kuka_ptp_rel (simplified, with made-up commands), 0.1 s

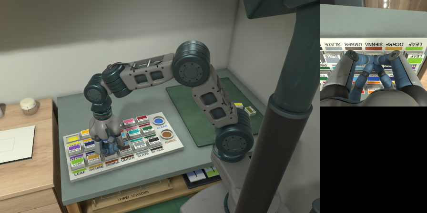R joints 7 -66 25 94 0 62 15, 439 328 55, 0 -1 -100, 73 69 -1, 4, tips 0 -12 153, 11 0 152, 0 11 152, -11 0 152. Torso joints 528. Base. Camera -250 427 774, 72 -31 -62, -39 -92 0

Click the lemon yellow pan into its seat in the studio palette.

PTP_REL {A1 -0.04, A2 0.03, A3 -0.33, A4 -0.09, A5 0.01, A6 0.40, A7 0.00}
GRIP(12.0)
SET_thumb({thumb_x 0.0, thumb_y -8.8, thumb_z 2.1})
SET_index({index_x 9.9, index_y 0.0, index_z 3.3})
SET_middle({middle_x 0.0, middle_y 10.3, middle_z 3.0})
SET_ring({ring_x -9.9, ring_y 0.0, ring_z 3.3})
